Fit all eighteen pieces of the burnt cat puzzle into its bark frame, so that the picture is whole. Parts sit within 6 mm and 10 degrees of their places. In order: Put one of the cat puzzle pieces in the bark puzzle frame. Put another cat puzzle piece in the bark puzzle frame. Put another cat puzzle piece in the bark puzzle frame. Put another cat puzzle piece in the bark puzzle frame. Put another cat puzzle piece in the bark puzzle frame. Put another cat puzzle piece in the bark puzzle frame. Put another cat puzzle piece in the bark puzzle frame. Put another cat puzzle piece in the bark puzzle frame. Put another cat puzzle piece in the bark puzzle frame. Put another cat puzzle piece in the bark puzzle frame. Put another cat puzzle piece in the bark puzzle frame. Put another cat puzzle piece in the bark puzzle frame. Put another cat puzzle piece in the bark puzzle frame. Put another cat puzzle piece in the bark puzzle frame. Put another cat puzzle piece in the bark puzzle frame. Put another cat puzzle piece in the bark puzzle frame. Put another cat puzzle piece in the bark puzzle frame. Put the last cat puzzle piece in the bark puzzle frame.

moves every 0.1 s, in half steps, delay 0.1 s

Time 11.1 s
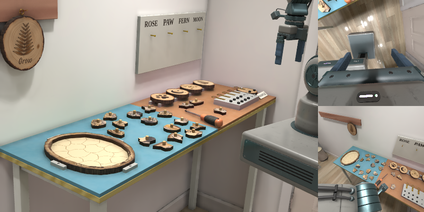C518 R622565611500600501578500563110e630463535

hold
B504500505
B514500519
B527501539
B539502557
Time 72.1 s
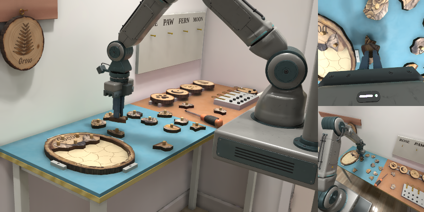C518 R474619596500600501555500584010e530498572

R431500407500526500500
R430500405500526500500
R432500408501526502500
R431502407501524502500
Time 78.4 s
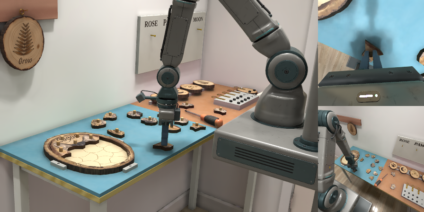C518 R516632574500600501501499600010e539489569

R492442499500512500500
R479448499500522500500
R465464497500534500500
R453484499500540500500
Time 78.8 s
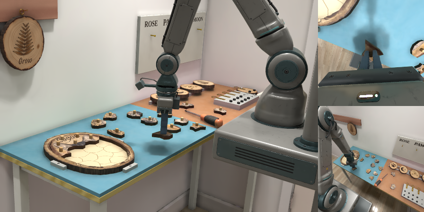C518 R514622574500600501510499600010e547482567

R446496499500540500500
R442500498500540500500
R442500498500540500500
R442500498501540502500
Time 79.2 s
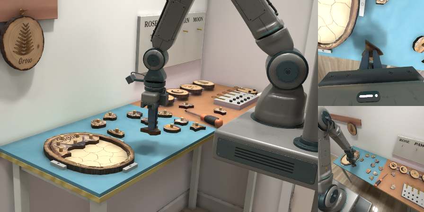C518 R504619573500600501537499593010e544483563

R442502498501540502500
R442502498498540501500
R443500496498538501500
R443500499500538500500
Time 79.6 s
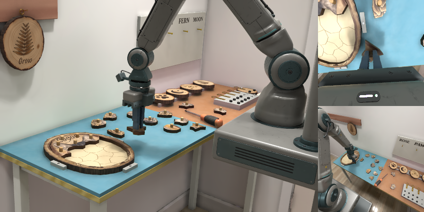C518 R492619573500600501561500579010e538487559

R442500498501540502500
R442502498501540502500
R443504496500540500500
R443510499500540500500
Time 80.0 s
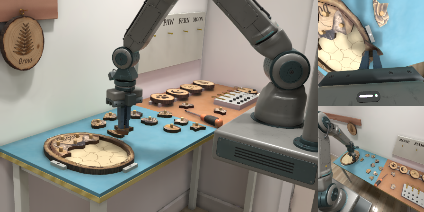C518 R481619572499600501581500559010e533492555

R445518498500540500500
R455530498501540502500
R466534499501536502500
R479528499501530502500
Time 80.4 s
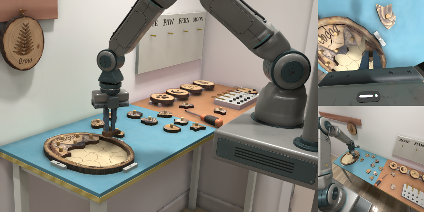C518 R470623572500600501594500534010e526500552

R490516500498520501500
R497508500498510501500
R500502503500504500500
R500500500
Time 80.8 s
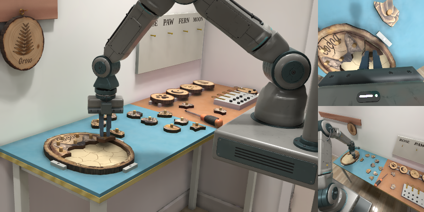C518 R467627572499600500598501519010e523504551

hold
hold
R498500501
R497500502500498500500
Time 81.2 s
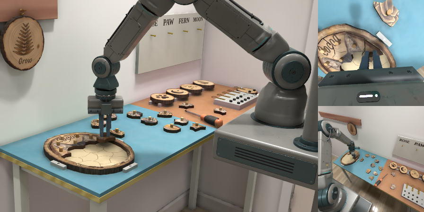C518 R467627572500600501598500519010e523504550

R497504502
R498506501
R500510500
R500510500
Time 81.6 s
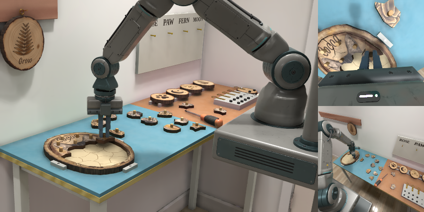C518 R466628572500600501598500520010e522505550

R500510500
R500510503500498500500
R500510503
R500510503
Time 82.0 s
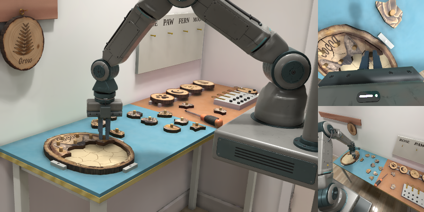C518 R466630572500600501598500520010e521506551

R500508500
hold
R500502500
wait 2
R500502500500500500519
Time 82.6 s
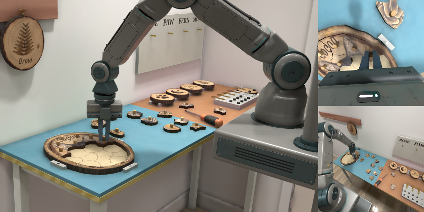C518 R466631573500600501598500521010e521507551

hold
hold
hold
R500496500500498500500
R500484500500494500500
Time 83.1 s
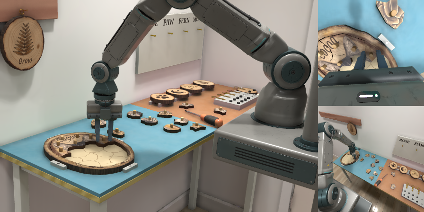C518 R466631572500600501598500521029e521508551

R502472503500488500500
R508458514500480500500
R519456531500474500500
R532464556500472500500
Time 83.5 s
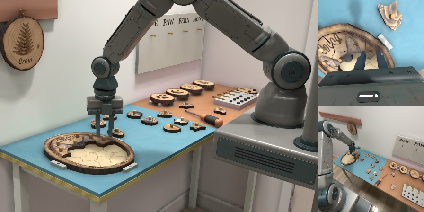C518 R467627573500600501596500528029e523504552

R546480578500472500500
R556492593500472500500
R560498598499470498500
R561500600500470500500
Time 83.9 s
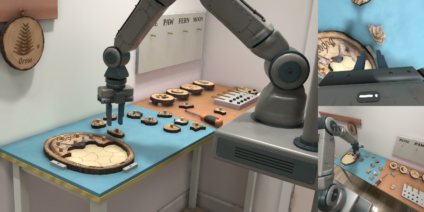C518 R475622587499600501588500547029e529498563

R559500601500470500500
R561500600500472500500
R559500601500472500500
R561504600500470500500
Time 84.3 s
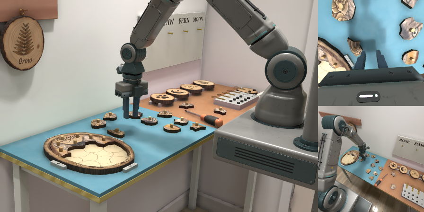C518 R488621608499600501577500564029e535495578

R559510596500470500500
R553522586500472500500
R540532570500472500500
R527542547500470500500
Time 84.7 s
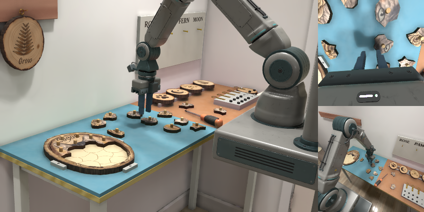C518 R500624627499600501562500578029e541496592

R517544525500472500500
R507534509500478500500
R500520503500486500500
R500508500502492499500
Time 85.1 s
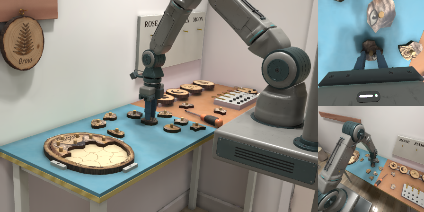C518 R504632634499600500546500589029e542502601

hold
hold
R500500500
R500500500500500500472
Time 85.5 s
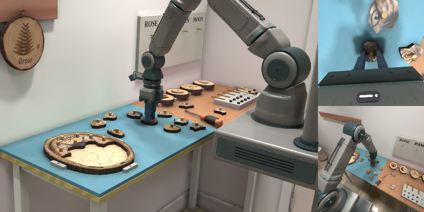C518 R504633634500600501543499590029e542502601

hold
hold
hold
hold
R500490500
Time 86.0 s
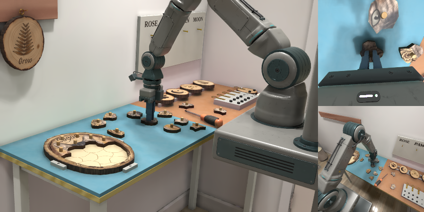C518 R504633634500600501543499590009e542502601

R500478500e504486489
R498458497500502500500e509474480
R494444492500504500500e514464473
R484444477500512500500e510464464
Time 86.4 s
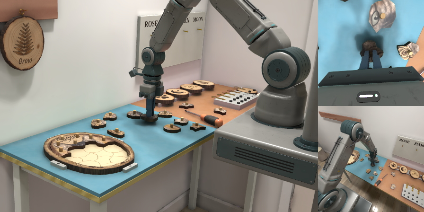C518 R503627633500600501544499590009e543500599

R475456456500520500500e497472454
R461476431500524500500
R450488414500526500500
R443498405500526500500
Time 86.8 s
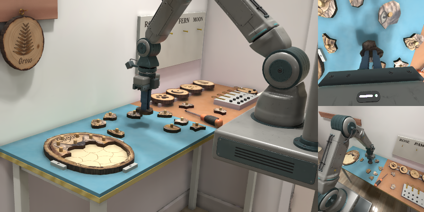C518 R497619623500600501556499583009e543494590

R441500404500526500500
R440500402500526500500
R441500404500526500500
R441500404500526500500
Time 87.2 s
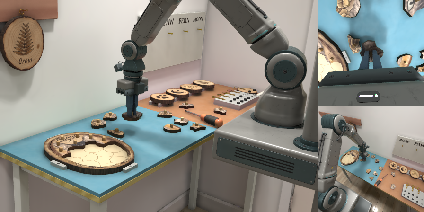C518 R485619604500600501570500571009e536494577

R444502404500526500500
R441500404498526501500
R443500402498526501500
R443506405500526500500
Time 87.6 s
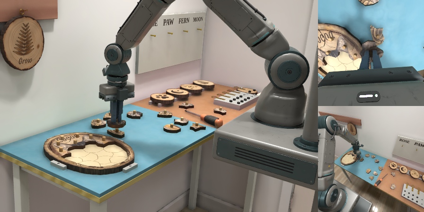C518 R473619584500600500582500557009e530497563

R443516405500524500500
R449526416500524500500
R458534431501526502500
R474532454501524502500
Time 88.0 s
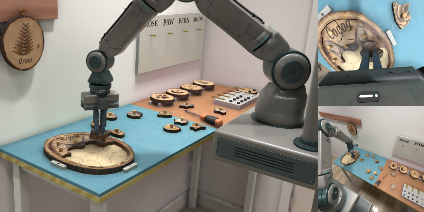C518 R462623566500600501591500542009e524503550

R485522474500518500500
R494510489498510501500
R499504498
hold
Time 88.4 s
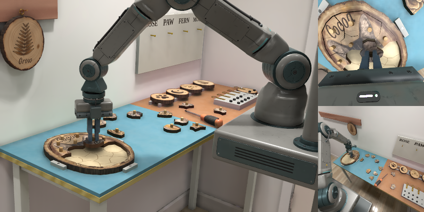C518 R459627561499600501595500532009e521508545

hold
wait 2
R500502500
R500504500
R500508500
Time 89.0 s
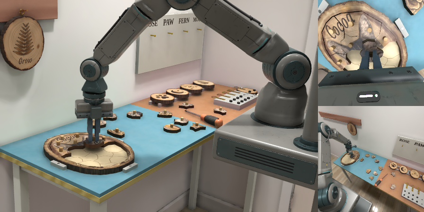C518 R459627561499600501595501532009e521508545

R500510500
R501512502
R500512503
R500512503
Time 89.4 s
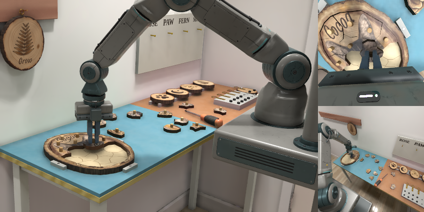C518 R459629561499600501595501532009e520509546

R498512501
hold
hold
hold
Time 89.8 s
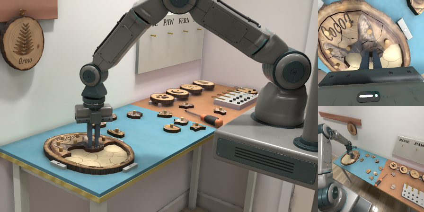C518 R459631561499600500595500532009e519511546

R500500500500500500519
hold
hold
hold
R500494500
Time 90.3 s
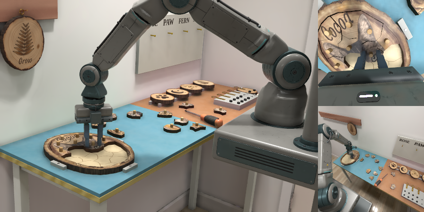C518 R459631561499600500595500532028e519511546

R500484500
R501470507
R502456519
R504454540
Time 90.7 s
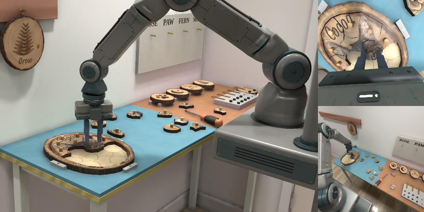C518 R459627562499600501595501532028e520509546

R504466566
R505482590
R505492603
R506498610
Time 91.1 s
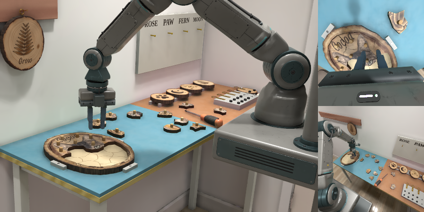C518 R460621576499600501595500532028e522505552

R507500612500498500500
R507502612
R506500610
R506500610
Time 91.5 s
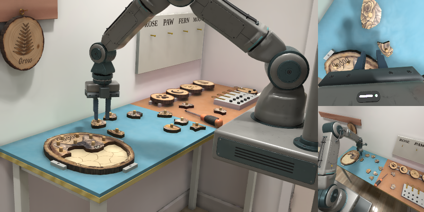C518 R462621599500600500594500533028e522507566

R507500612
R509502611
R506506610
R506514605
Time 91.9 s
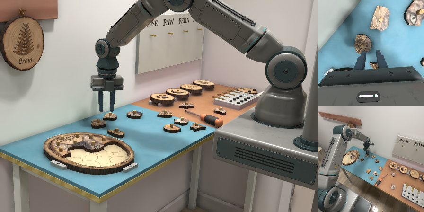C518 R463621621500600501594500533028e523512579

R505524593
R506536572
R503544546
R501542524
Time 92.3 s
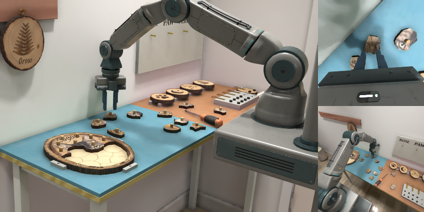C518 R464627638500600501594500533028e523521590

R499530508
R501518502
R500508500
hold
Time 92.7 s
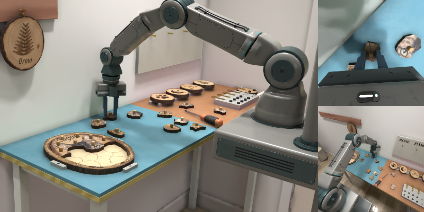C518 R464632640500600501594500533028e522527593

hold
hold
R500500500500500500472
hold
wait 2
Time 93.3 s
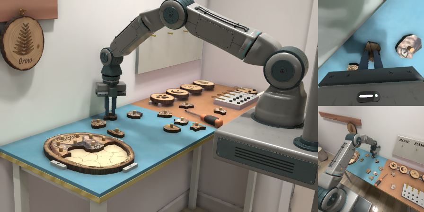C518 R464632640500600501594500533010e521527593

R500494500
R500482500
R500464497500498500500
R499446493500496500500
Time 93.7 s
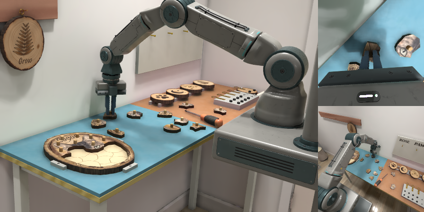C518 R464630640500600501594500533010e522526593

R497442477500488500500
R493452452500478500500
R488470423500470500500
R483486398499468498500
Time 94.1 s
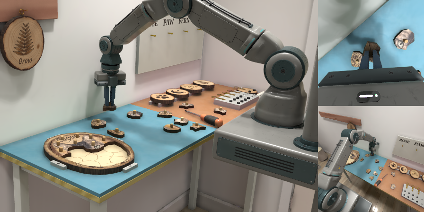C518 R463620634499600501590500543010e524518589

R482494384499468498500
R483498378500466500500
R483498378500466500500
R484500380500468500500
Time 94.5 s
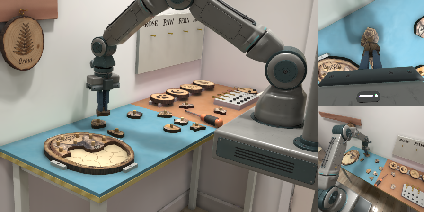C518 R460619611499600501578500563010e523511578

R481500380499468498500
R483500378499468498500
R481498380500466500500
R481498380500468500500
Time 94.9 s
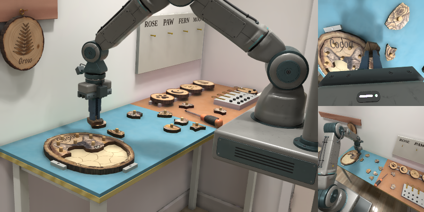C518 R456619586500600500562500579010e522508567

R482500381500468500500e493500437
R483502378500468500500
R483506378500466500500
R482512381500466500500
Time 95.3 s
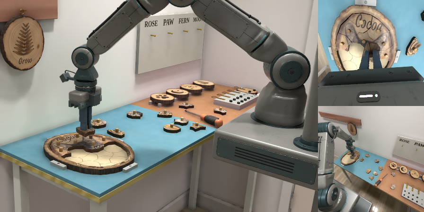C518 R452619562500600501542499591010e521507555

R484522393498468501500
R486532409498468501500
R491534433500470500500
R495526461500476500500
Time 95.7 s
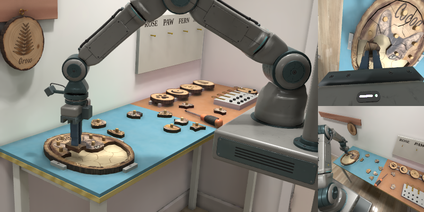C518 R449624541500600501520500598010e519511545

R498514481498484501500
R499506496
R500502500
hold
